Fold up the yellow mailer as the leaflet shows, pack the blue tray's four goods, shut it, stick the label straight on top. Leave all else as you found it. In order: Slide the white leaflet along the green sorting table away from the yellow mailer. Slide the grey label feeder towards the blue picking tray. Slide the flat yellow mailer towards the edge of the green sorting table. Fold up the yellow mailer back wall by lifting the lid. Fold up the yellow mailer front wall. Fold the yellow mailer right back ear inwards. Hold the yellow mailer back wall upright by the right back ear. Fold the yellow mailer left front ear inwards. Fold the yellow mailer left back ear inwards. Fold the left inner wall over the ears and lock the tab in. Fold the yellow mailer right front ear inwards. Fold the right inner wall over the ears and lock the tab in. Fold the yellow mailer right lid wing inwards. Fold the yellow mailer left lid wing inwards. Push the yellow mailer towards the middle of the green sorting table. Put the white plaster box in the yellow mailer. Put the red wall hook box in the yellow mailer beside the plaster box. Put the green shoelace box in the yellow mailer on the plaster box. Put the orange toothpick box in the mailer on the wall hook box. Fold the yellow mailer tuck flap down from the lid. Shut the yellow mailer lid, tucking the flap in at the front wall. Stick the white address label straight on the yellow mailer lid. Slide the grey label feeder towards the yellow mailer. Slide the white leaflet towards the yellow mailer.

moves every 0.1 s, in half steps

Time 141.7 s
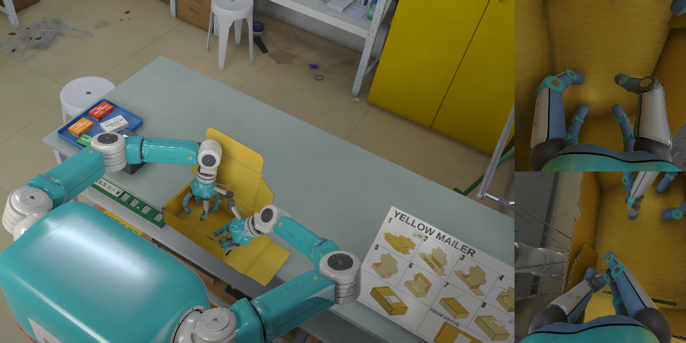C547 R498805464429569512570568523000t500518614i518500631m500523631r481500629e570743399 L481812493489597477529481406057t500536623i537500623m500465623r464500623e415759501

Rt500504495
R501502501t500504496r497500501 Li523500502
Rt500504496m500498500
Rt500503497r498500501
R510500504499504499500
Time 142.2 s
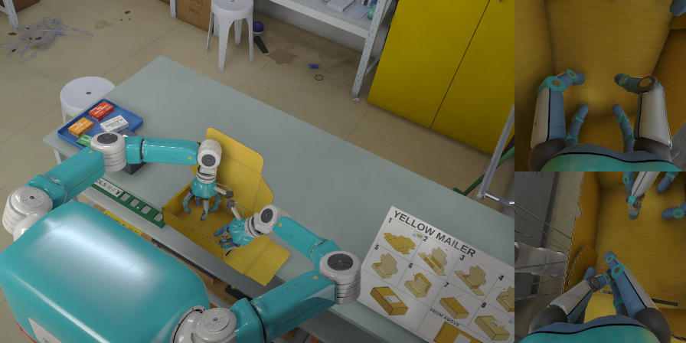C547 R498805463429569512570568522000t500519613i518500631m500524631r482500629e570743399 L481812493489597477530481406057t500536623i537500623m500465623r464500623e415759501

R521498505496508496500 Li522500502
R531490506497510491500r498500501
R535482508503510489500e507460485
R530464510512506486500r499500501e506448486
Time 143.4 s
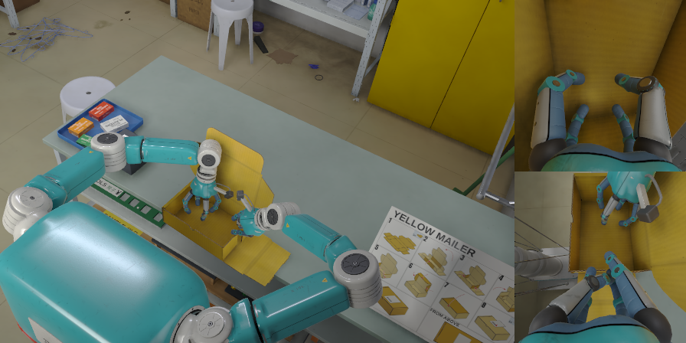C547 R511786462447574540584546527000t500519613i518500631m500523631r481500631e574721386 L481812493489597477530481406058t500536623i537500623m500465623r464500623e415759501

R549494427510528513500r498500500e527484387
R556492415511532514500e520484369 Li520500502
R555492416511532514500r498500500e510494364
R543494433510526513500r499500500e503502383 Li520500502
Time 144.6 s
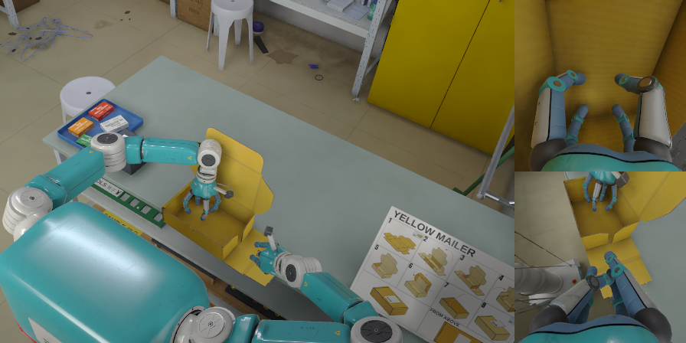C547 R525784440453561563583555508000t500519613i518500631m500524631r484500631e577719347 L482812493489597477530481406058t500536623i536500624m500464623r464500623e415759501

Rr497500501
Rr497500501
Rt500504496r496500501
Rt500503497r497500500 Li518500501m500470500
hold
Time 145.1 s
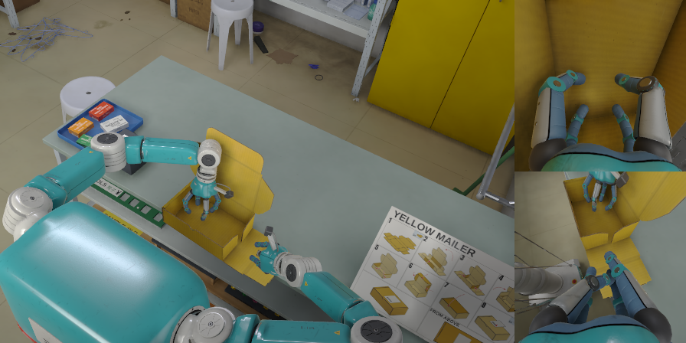C547 R525784440453561563583555508000t500519612i518500631m500524631r482500631e577719347 L482812493489597477530481406058t500536623i536500623m500464623r464500623e415759501

Rt500501499i502500500m500498500r496500500
Rt500484510i513500501m500510501r484500501
Rt500456519i529500500m500529499r465500500
Rt500430515i546500495m500544494r451500494
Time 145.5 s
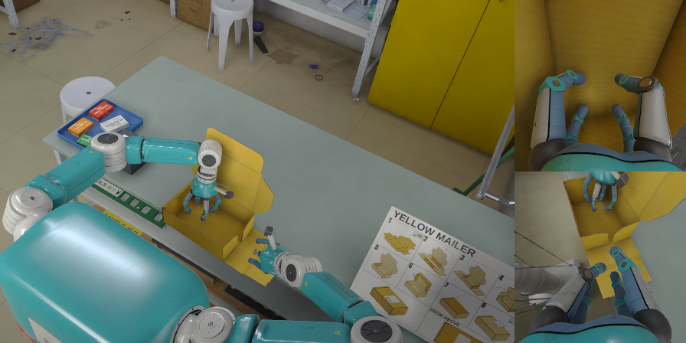C547 R525784440453561563583555508034t500492628i534500632m500539632r467500633e577719347 L482812493489597477529482406058t500536623i537500623m500464623r464500623e416759501

Rt500428503i543500492m500541492r453500491
Ri531500492m500527492r469500491 Li517500502
Rt500478494i516500494 Lm500471500
Rt500489495
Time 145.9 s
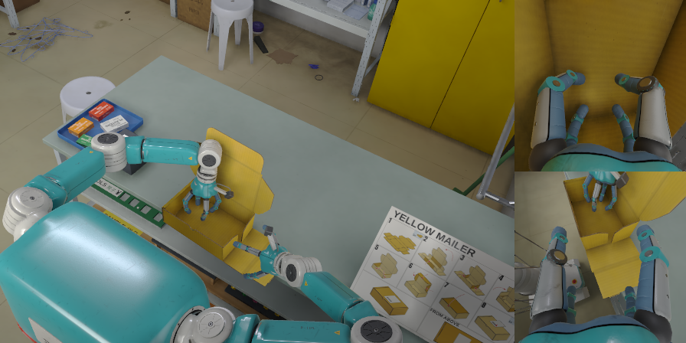C547 R525784440453561563583555508126t500432626i571500624m500572624r429500624e577719347 L482812493488597477529482406058t500536623i537500623m500464623r464500623e416759501

Rm500502499
R504500504t500503497i495500499m500493499r506500499
R504502501501502501500t500511499i489500500m500488500r511500500
R506508500503504503500i489500499m500489499r510500499 Li516500502
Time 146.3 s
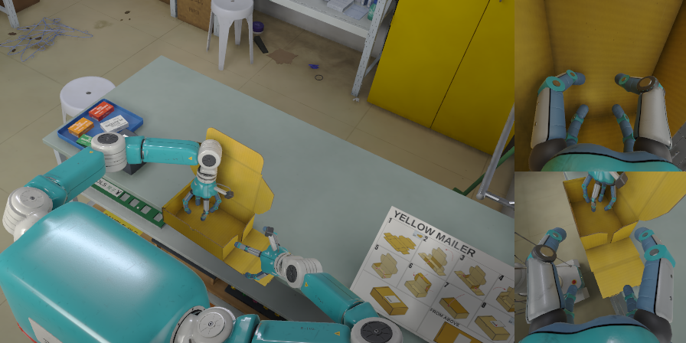C547 R525784439453560564583556508114t500437624i564500624m500564624r436500624e577719347 L482812493489597477530482406058t500536623i537500623m500464623r464500623e416759501

R507512496506506503500t500509499i489500499m500490499r510500499
R510518490507508504500t500507500i489500500m500489500r510500500
R513522487510510504500t500506500i487500500m500488500r511500500
R513524485511510506500t500505500i487500500m500488500r512500500e496498487
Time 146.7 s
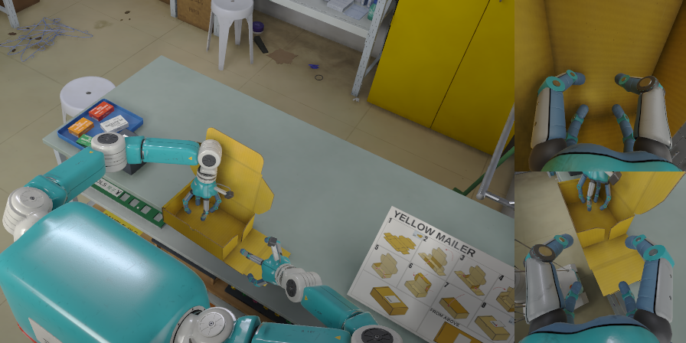C547 R527788437455555571581558506093t500445623i550500623m500551623r448500623e577721344 L482812493489597477530482406058t500536623i537500623m500464623r464500623e416759501

R513524485513512507500t500506500i488500500m500488500r511500500e499498493 Lm500472500
R514524483513512507500t500507500i488500500m500488500r512500500e499510490
R514526483513512504500t500508500i488500500m500488500r512500500e502518487 Li515500502
R514526483513512504500t500509500i488500500m500488500r512500500e502524487
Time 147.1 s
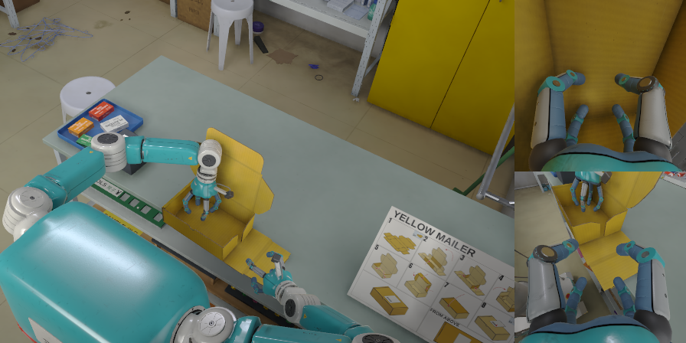C547 R530792433459546579579561506073t500452623i538500623m500539623r460500623e577722341 L482812493489597477530481406058t500536623i537500623m500464623r464500623e416759501

R514526486513512507500t500508500i488500500m500488500r512500500e503528489 Lm500472501
R513526485513512507500t500512500i488500500m500488500r513500500e504526487
R513526485513512507500t500512500i490500500m500489500r512500500e504528493 Lm500473501
R513526485511512506500t500512500i495500500m500494500r506500500e503532494
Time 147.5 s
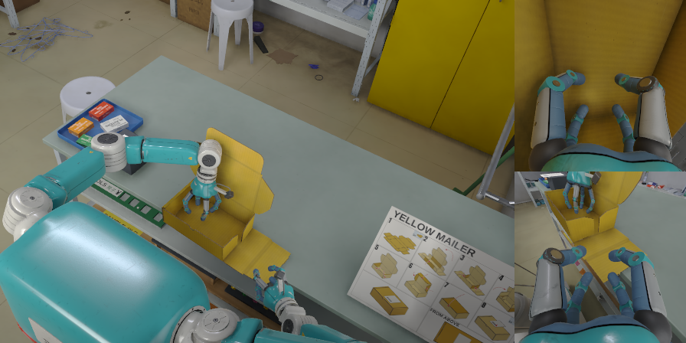C547 R533798429465535587576565505044t500467623i524500623m500524623r476500624e578728339 L482812493489597477530481406058t500536623i537500623m500464623r464500623e416759501

R514526486511512506500t500513500i496500500m500495500r505500500e504530496
R513526485514512506500t500502500i496500499m500496499r505500499
R513526485514512506500t500506498i488500496m500488496r512500496 Li514500503
R512530486511512506500t500503500i499500500m500499500r502500500
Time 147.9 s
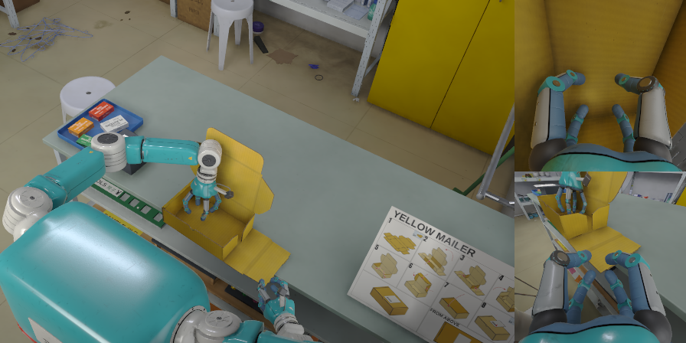C547 R536804425472524593574567504028t500476623i517500621m500517622r483500622e579734339 L482812493489597477530481406058t500536623i536500623m500464623r464500623e416759501

R511536489510512507500t500508498i493500497m500493497r507500497 Lm500474501
R510542493508510506500t500500501i505500502m500505502r495500502
R509548497506506503500t500501500
R506552503504504501500
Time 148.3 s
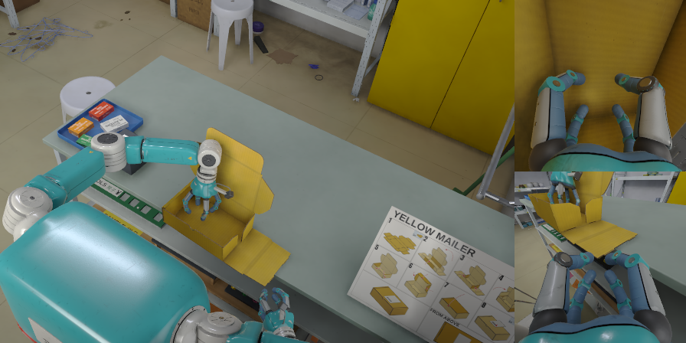C547 R537813423477518596572569504027t500479623i519500623m500519623r481500623e580743343 L482812493489597477530481406058t500536623i536500623m500464623r464500623e415759501

R501554507
R501552510m500501500r499500500e502544537 Lm500475502
R501546513 Li513500503
R498536516
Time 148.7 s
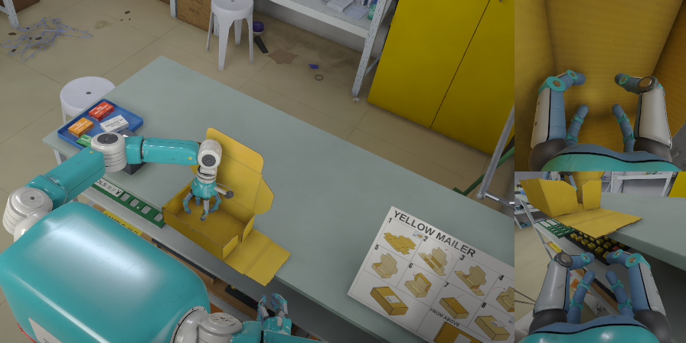C547 R537824425478517596572570504028t500479623i521500623m500521623r479500623e581752350 L482812493489597477530481406058t500536623i536500623m500464623r464500623e415760501

R495526521
R495516530
R494508534
R495502532 Li513500502
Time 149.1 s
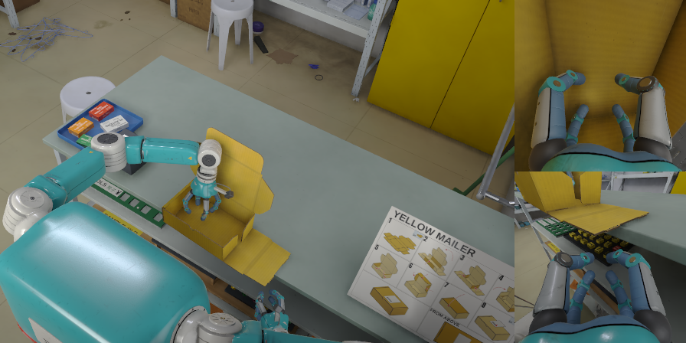C547 R536827430478517596572570504028t500479623i521500623m500521623r479500623e580757355 L482812493489597477530481406058t500536623i536500623m500464623r464500623e415759501

R495500524
R497500520
R495498524
R495498530 Li512500502
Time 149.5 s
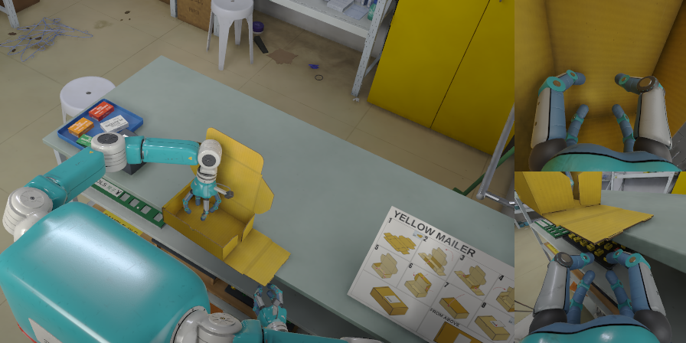C547 R535826435478517596572570504028t500479623i521500623m500521623r479500623e580758358 L482812493489597477530481406058t500536623i536500623m500464623r464500623e416759501

R494498531
R494498525
R498498516
hold
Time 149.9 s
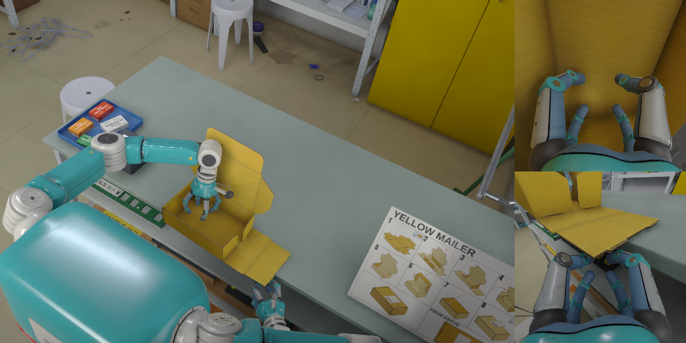C547 R534826439478517596572570504028t500479623i521500623m500521623r479500623e580759361 L482812493489597477530481406058t500536623i536500623m500464623r464500623e416759501

hold
Lm500476502
hold
Li511500502
R501502501
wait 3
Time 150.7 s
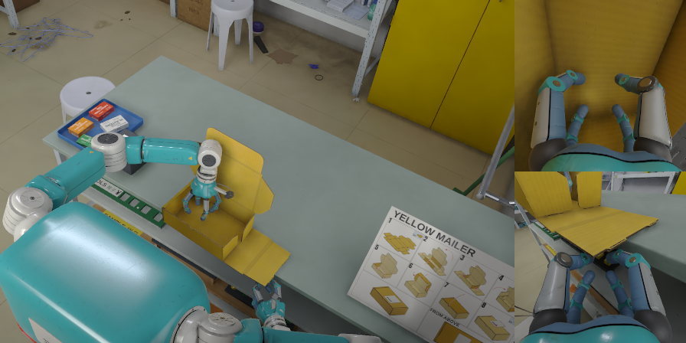C547 R534826438478517596572570504028t500479623i521500623m500521623r479500623e580759360 L482812493489597477530482406058t500536623i536500623m500464623r464500623e416759501

R504480501500496500500
R506458500499490499500t500497501i503500500m500503500r497500500e507454490
R507438502496480499500
R507428504493472498500t500497500 Li510500502
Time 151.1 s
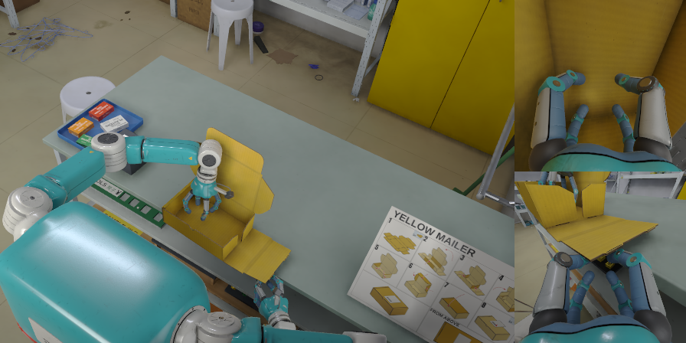C547 R534818438471519594572569509032t500477623i522500623m500522623r478500623e581750358 L482812493488597477530482406058t500536623i536500623m500464623r464500623e416759501

R504430510489466497500t500498500
R500438514487464496500t500496500i504500500m500504500r496500500
R495444518489464494500t500494500i505500500m500505500r495500500
R490448521489464494500t500494500i504500500m500504500e494440517
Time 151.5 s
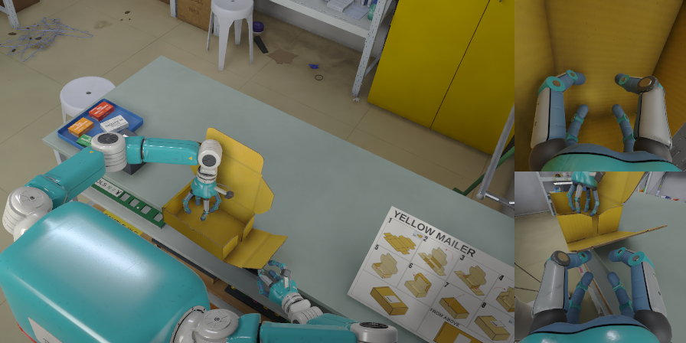C547 R533805439449527582570567522039t500474623i526500623m500526623r474500623e581734356 L482812493488597477530482406058t500536623i536500623m500464623r464500623e416759501

R484448524489462494500t500495500e491440534
R477448525489464494500t500493500i504500500m500504500r496500500
R464454532489466491500t500492500i505500500m500505500r496500500
R450462537492468491500t500492500r496500500
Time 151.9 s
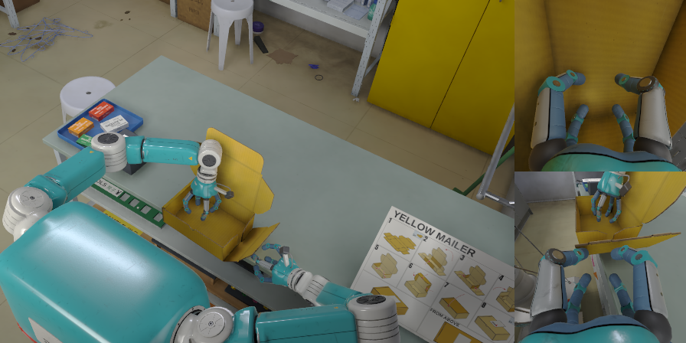C547 R528794444432536563567566535049t500468623i530500623m500530623r470500623e579721365 L482812493488597477530482406058t500536623i536500623m500464623r464500623e416759501

R443472542494476494500t500490500i507500500m500506500r493500500 Li509500502
R443480542494484497500t500491500i505500500m500505500
R450488537r496500500
R460494531499498499500t500494500i504500500m500504500r496500500
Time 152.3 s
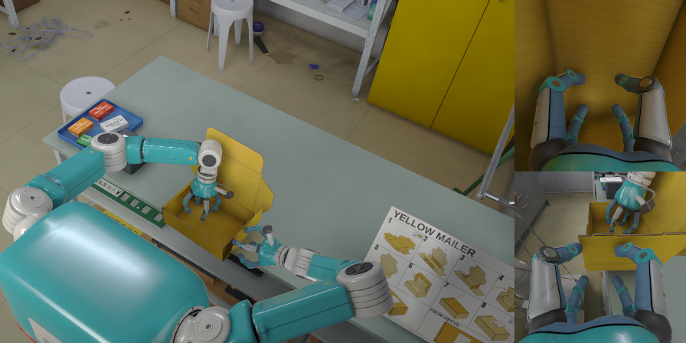C547 R516790451425541552564565541064t500458623i535500623m500536623r464500623e575716378 L482812493488597477530482406058t500536623i536500623m500464623r464500623e416759501

R469502514501502499500t500501501i505500500
R472506502501506499500t500501501i507500500m500505500r495500500
R473508495504510499500i507500500
R475508497504510499500i507500500m500504500r496500500
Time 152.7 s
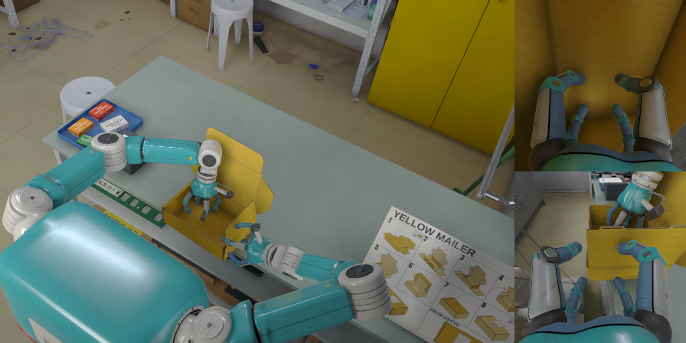C547 R509791452428541556566563540069t500458623i542500623m500540623r460500623e577721377 L482812493488597477530482406058t500536623i536500623m500464623r464500623e416759501

R483508500503512497500t500499500 Li508500502
R487506504503512497500
R491506506506514497500i501500500
R490506504506512497500t500499500m500502500r498500500
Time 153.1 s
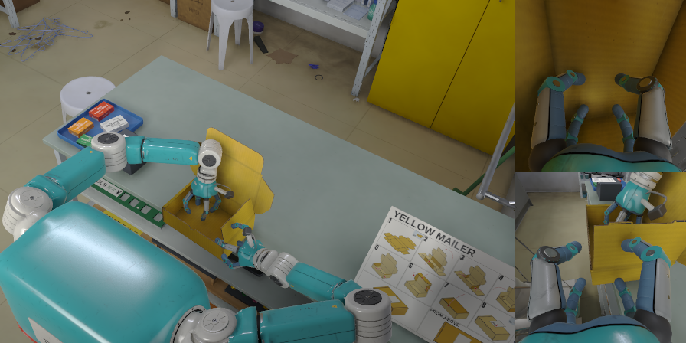C547 R506792452433540563571561536071t500457623i546500623m500542623r458500623e581736369 L482812493488597477530482406058t500536623i536500623m500464623r464500623e416759501

R494504503504512496500
R496502507504514496500i499500500
R498504507506516497500t500498500m500502500r498500500
R494506508507518496500
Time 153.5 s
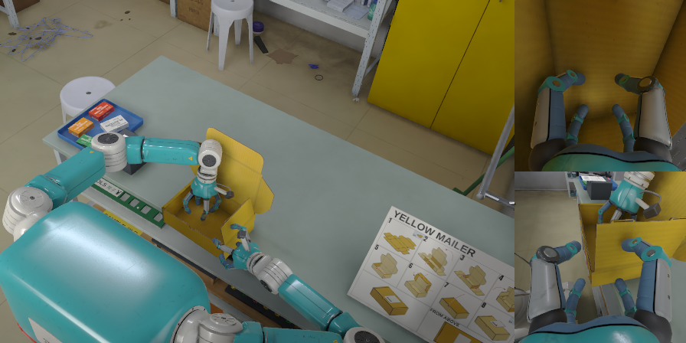C547 R505793452442539572576557530074t500456623i547500623m500544623r456500623e580759359 L482812493488597478530482406058t500536623i536500623m500464623r464500623e416759501

R493506510509522494500i499500500
R493504513503520492500i498500500
R497504517497514489500 Li507500503
R498502516497506491500
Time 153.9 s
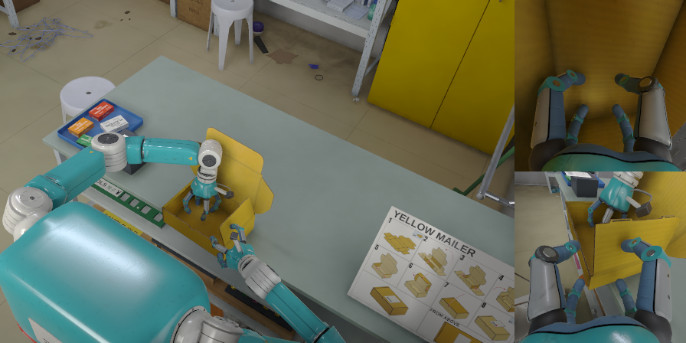C547 R504794454455540580583551521076t500455623i546500623m500545623r455500623e575775357 L482812493488597478530482406058t500536623i536500623m500464623r464500623e416759501

Ri498500501
Li507500502
hold
hold
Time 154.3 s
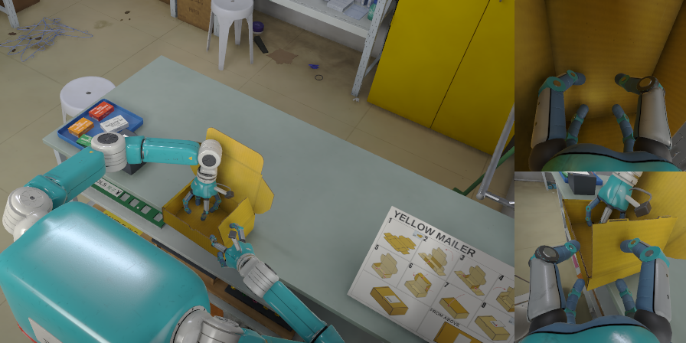C547 R504794455456541580584550521076t500455623i545500623m500545623r455500623e575775358 L482812493489597477530482406058t500536623i536500623m500464623r464500623e416759501

R497502508494500494500
R493504510489502486500
R490506513486502480500
R488506514486500480500i501500500m500501500
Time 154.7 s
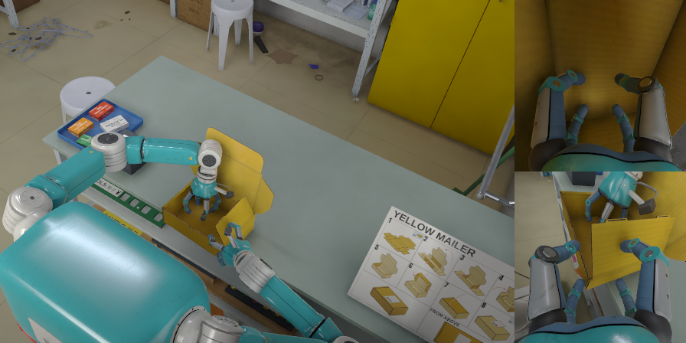C547 R503795456461549578589543517076t500455623i545500623m500545623r455500623e575775364 L482812493488597478530482406058t500536623i536500623m500464623r464500623e416759501

R490508513483500477500i501500500 Li506500502
R491512511479500470500
R493514510476498467500
R496514510475498469500t500501500i498500500m500499500r501500500
